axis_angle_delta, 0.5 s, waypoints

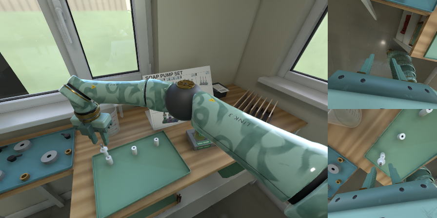R 564 45 154, 0 0 -100, -52 -85 0, 34. L 401 403 226, 0 0 -100, -1 -100 -1, 46. Base. Head -24 37. Camera 168 -35 552, 73 -33 -60, -41 -91 0

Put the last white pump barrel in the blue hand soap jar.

right position: 0.2 -0.2 -4.2
left position: 0.0 0.0 0.0
base: 0.0 0.0 0.0
head: 0.1 0.0
